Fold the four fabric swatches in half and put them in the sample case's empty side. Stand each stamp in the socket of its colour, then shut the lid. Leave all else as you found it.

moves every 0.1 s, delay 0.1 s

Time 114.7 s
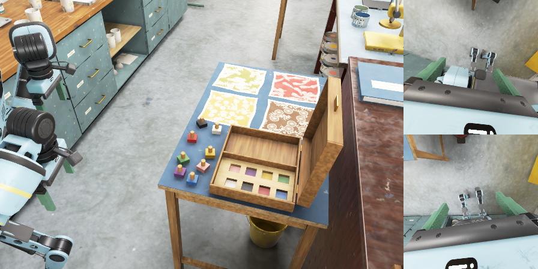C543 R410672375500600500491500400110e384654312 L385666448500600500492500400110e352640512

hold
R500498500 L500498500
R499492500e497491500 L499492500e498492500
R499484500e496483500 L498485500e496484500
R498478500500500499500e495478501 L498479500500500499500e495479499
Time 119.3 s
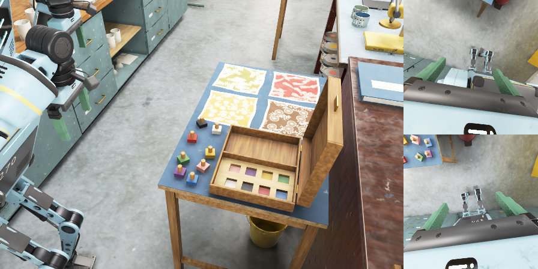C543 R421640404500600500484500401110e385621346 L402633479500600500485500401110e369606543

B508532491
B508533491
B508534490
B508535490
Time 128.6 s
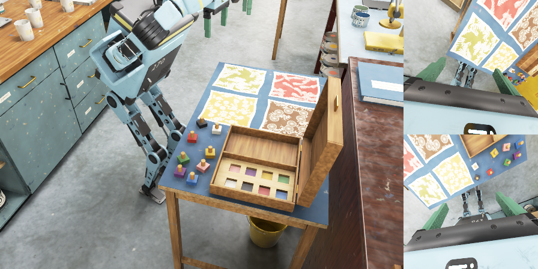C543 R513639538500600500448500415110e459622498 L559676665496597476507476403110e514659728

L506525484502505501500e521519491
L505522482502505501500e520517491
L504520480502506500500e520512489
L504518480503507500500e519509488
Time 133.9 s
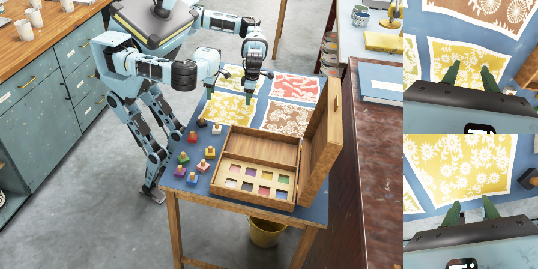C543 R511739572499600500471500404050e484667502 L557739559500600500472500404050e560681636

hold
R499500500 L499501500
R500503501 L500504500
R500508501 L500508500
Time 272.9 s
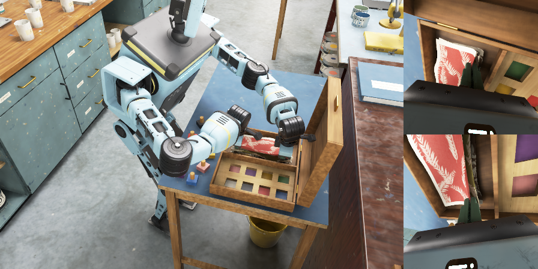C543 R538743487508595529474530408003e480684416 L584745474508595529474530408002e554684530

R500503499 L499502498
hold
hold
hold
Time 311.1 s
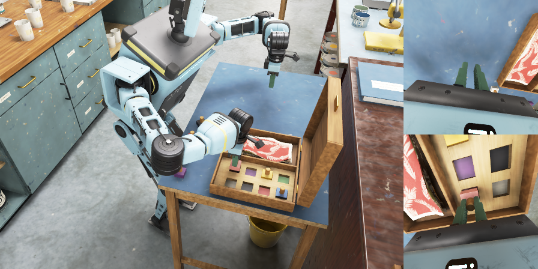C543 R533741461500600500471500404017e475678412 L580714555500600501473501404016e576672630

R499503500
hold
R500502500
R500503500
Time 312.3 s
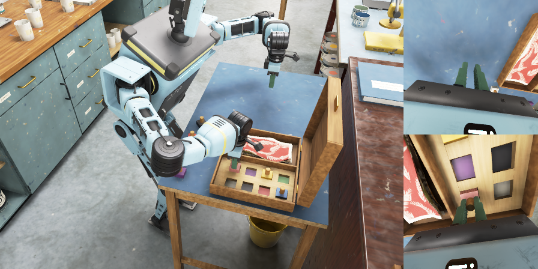C543 R533744461500600500471500404017e475680412 L580714555500600501473501404016e576672630

R500503500
R500503500
R500503500
R500500500
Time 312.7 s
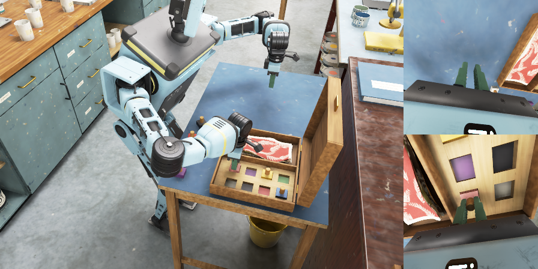C543 R533745461500600500471500404017e475680412 L580714555500600501473501404016e576672630

hold
hold
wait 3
R500500500500500500518
hold
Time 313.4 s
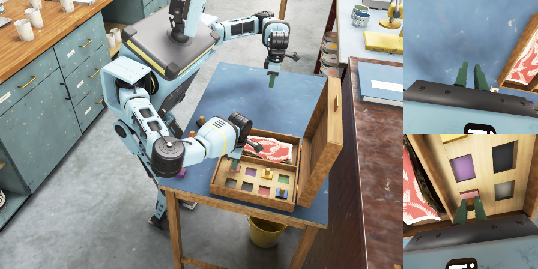C543 R533745461500600500471500404017e475680412 L580714555500600501473501404016e576672630

hold
hold
R500499500
R500494500
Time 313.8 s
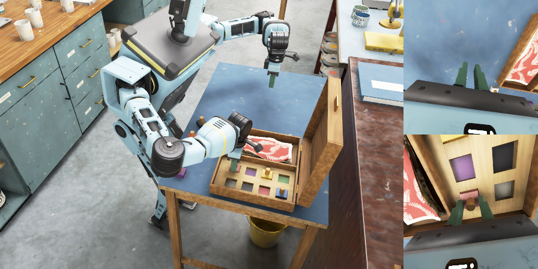C543 R533745461500600500471500404035e475680412 L580714555500600501473501404016e576672630

R500487500
R500480500
R499475501
R498474506
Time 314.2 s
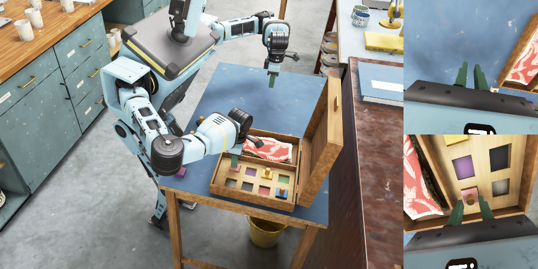C543 R533739461500600500471500404035e474678412 L580714555500600501473501404016e576672630

R497477514500499500500
R495485525500498500500
R491493535500498500500
R490498540500498500500
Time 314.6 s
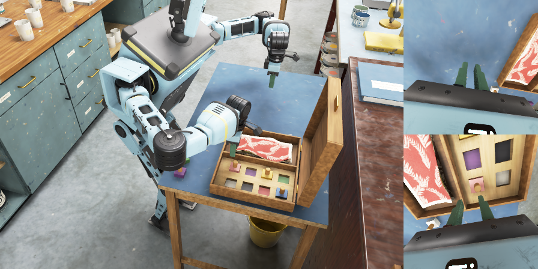C543 R531731469500600500473500404035e477674413 L580714555500600501473501404016e576672630

R490499540500498500500
R490500540500497500500e525498518
R490500540500497500500e525497519
R490500540500498500500
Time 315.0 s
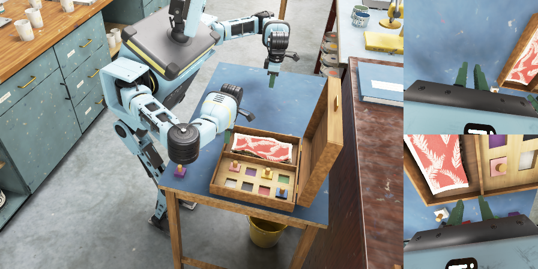C543 R526730487500600499477500403035e487674419 L580714555500600501473501404016e576672630

R490501540500498501500
R490501540501497501500
R490500540501497500500
R490500540
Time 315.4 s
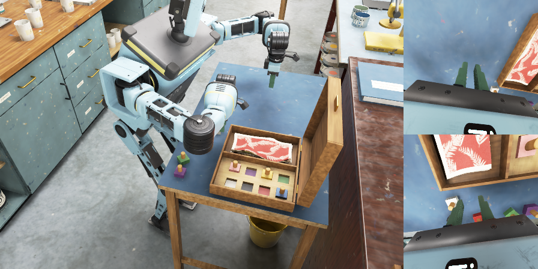C543 R522730505500600500480500402035e498674430 L580714555500600501473501404016e576671630

R491502538500498500500
R492509532500498500500
R494517524500498500500
R497523513
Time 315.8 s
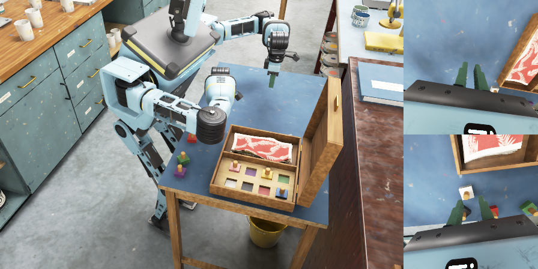C543 R518733520500600499483499401035e508676443 L580714555500600501473501404016e576671630

R499525504
R499525500
R500522500
R500517500
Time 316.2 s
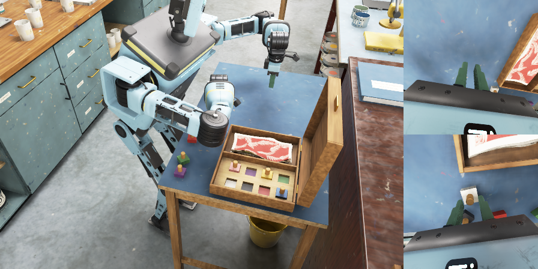C543 R517744522500600499484499401035e509682446 L580714555500600501473501404016e576671630

R500512500
R500507500
hold
hold
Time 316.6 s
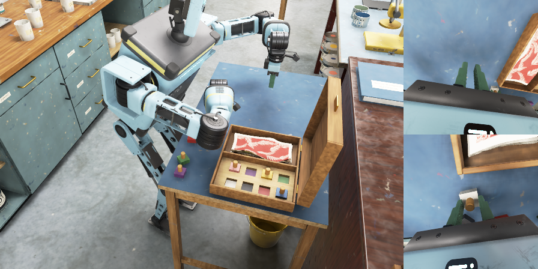C543 R517748522500600500484500401035e508685446 L580714555500600501473501404016e576671631

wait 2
R500500500500500500494
hold
R500500500500500500494
R500500500500500500494
R500500500500500500494
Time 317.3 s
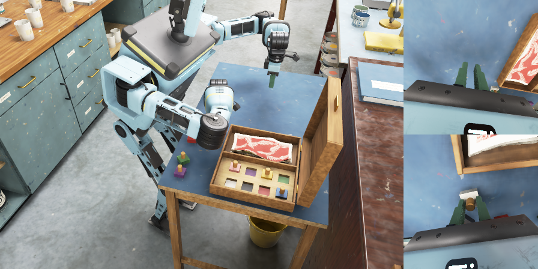C543 R517748522500600500484500401023e508685446 L580714555500600501473501404016e576671631

R500500500500500500494
R500500500500500500494
R500500500500500500494
hold
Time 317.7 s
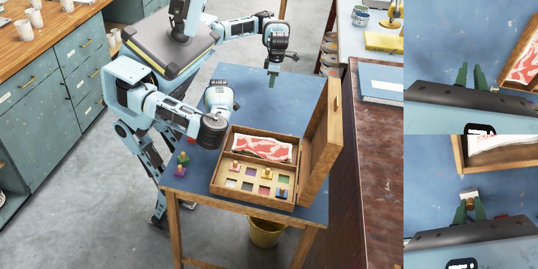C543 R517748522500600500484500401017e509685446 L580714555500600501473501404016e576671631

R500500500500500500494
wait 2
R500495500
R500489500
R500484500501500500500
R500480500e501486498
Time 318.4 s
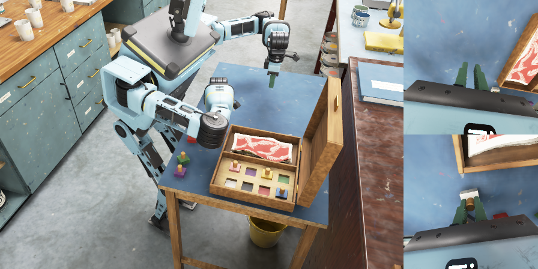C543 R518745522500600500484500401017e509684446 L580714555500600501473501404016e576671631

R500478500
R500478500
R500478500
R501479499
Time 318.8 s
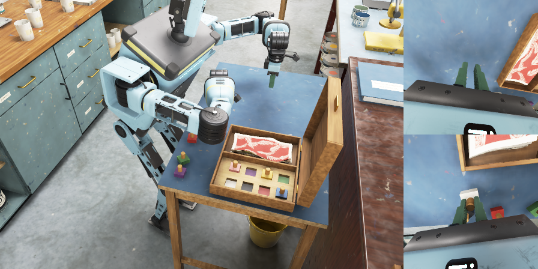C543 R517735522500600501484501401017e509678445 L580714555500600501473501404016e576672630

R501480494
R502482487
R503487478500501500500
R503493472
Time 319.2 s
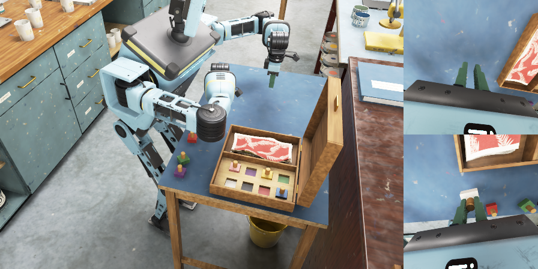C543 R518727518500600501483501401017e508673443 L580714555500600501473501404016e576672631

R504498468500502501500
R504500467
R504500468499501500500
R504500468499501500500
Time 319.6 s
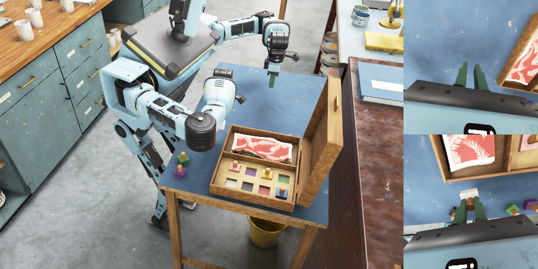C543 R520726504499600501481501402017e499673431 L580714555500600501473501404016e576672631

R504500467500502500500
R504501467500502500500
R504501467
R504500467500501500500
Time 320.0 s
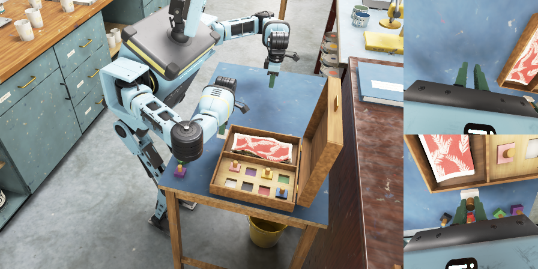C543 R522726490500600500479500402017e489673421 L580714555500600501473501404016e576672631

R504499468500502500500e476496483
R504500468
R505500467499502500500
R505500467
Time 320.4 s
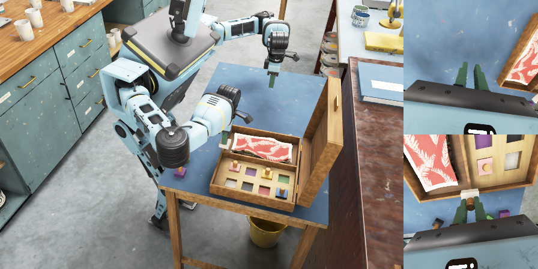C543 R524726475499600501477500403017e479672414 L580714555500600501473501404016e577672630

R504500467
R504500467500501500500
R504500468500502500500
R504500468500502500500
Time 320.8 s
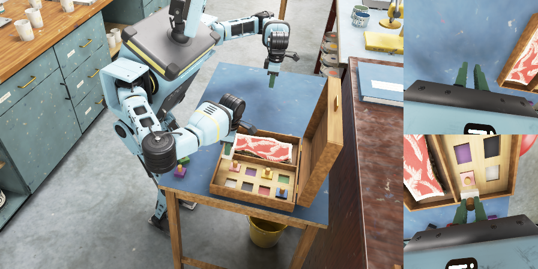C543 R526726461499600500475500403017e470673409 L580714555500600501473501404016e577672630

R504501467
R504503468499501500500
R504508473499502499500
R503514479e490502497
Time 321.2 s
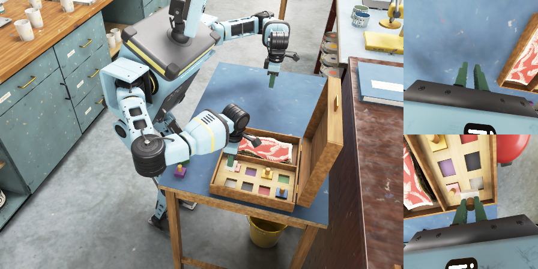C543 R527727447500600500473500404017e463673407 L580714555500600501473501404016e577672630

R501518488
R500520496500500500500
R500520500
R501517501
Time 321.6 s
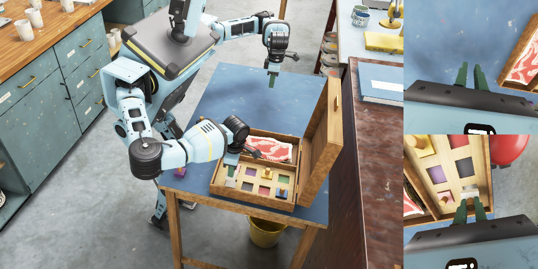C543 R528735443500600500472500404017e460676406 L580714555500600501473501404016e576672630

R500514501
R500510500
R500505500
hold
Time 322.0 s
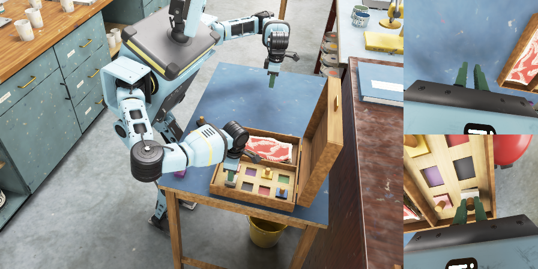C543 R528741443500600500472500404017e461679406 L580714555500600501473501404016e576672630

hold
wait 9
R499500500500499500500
R499500500500496500500
R499500500500494500500
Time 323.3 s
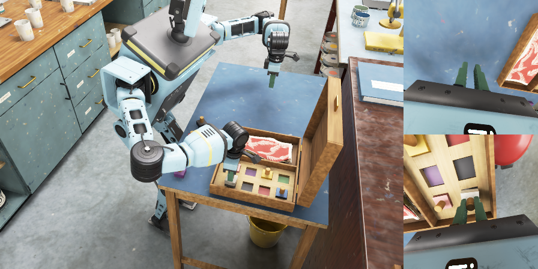C543 R528741443500600500473500404017e460679406 L580714555500600501473501404016e576672630

R499501499500494500500
R499501499500495500500
R499502500
R500503500
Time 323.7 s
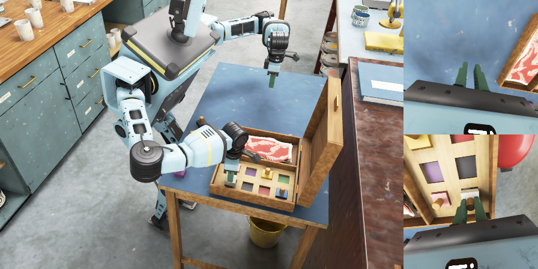C543 R527741443500600500481500402017e460679406 L580714555500600501473501404016e576672630

R500503500
R500503500
R500503500
R500502500
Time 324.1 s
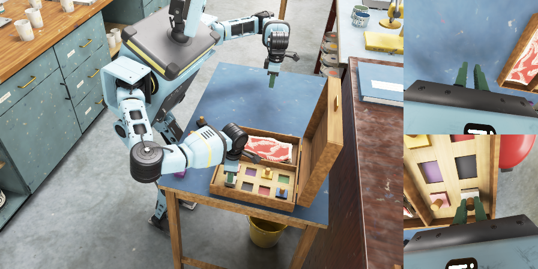C543 R527742443500600500481500402017e460680406 L580714555500600501473501404016e576672630

R500503500
R500503500
R500503500
R500503500
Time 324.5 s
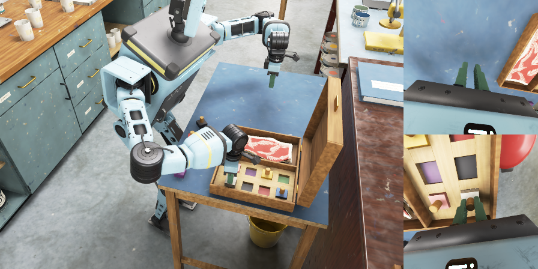C543 R527744443500600500481500402017e460680406 L580714555500600501473501404016e576672630

R500503500
R500503500
R500503500
R500503500
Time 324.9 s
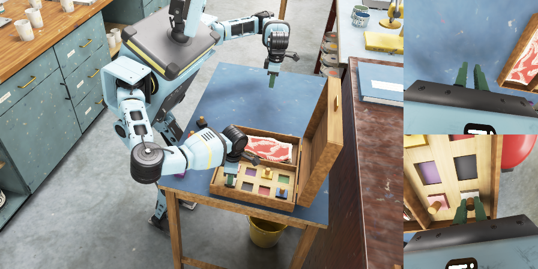C543 R527745443500600500481500402017e460681406 L580714555500600501473501404016e576672630

R500503500
R500503500
R500500500
hold
hold
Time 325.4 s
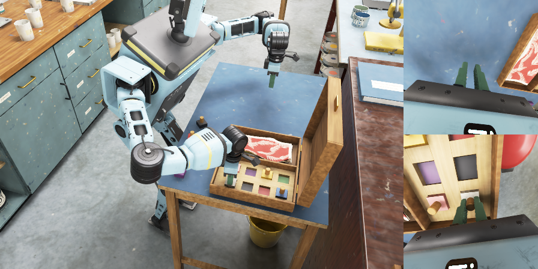C543 R528745443500600500481500402017e460681407 L580714555500600501473501404016e576672630

hold
hold
hold
R500500500500500500517
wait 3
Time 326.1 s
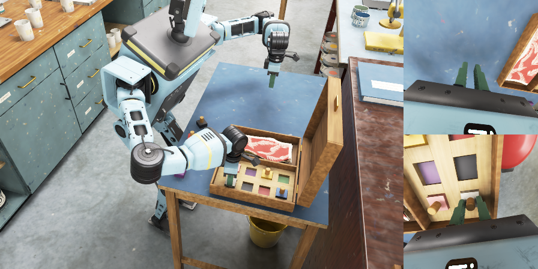C543 R527745443500600500481500402034e460681406 L580714555500600501473501404016e576672630

R500498500
R500493500
R500486500
R500478500
